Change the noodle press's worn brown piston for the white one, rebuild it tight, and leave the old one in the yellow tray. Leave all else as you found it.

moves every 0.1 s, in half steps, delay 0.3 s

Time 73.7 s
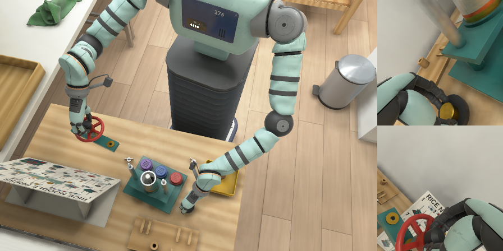C563 R428698347500600500476500403020t513519605i521551605m505552605e417697427 L507783306500600500564500577023t513482605i520445606m506447606e580707358

Lt501488497i499504498m499505497
Lt501483495i499506497m499508497
Lt501484496
Lt501486496
Li498507498
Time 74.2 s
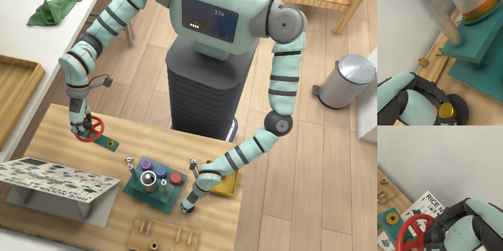C563 R428698347500600500476500403020t513519605i521551605m505552605e417697427 L507783306500600500564500577020t513480605i520447605m505447605e580707358

L501494503
Rt503521493 L501492503
L502492501
L500492500
L498494499
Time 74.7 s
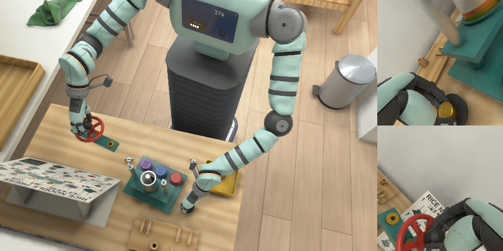C563 R428698347500600500476500403020t513519605i521551605m505552605e417697427 L507783306500600500564500577020t513480604i520447605m505448605e580707358

L498496499
hold
hold
L501494503
hold
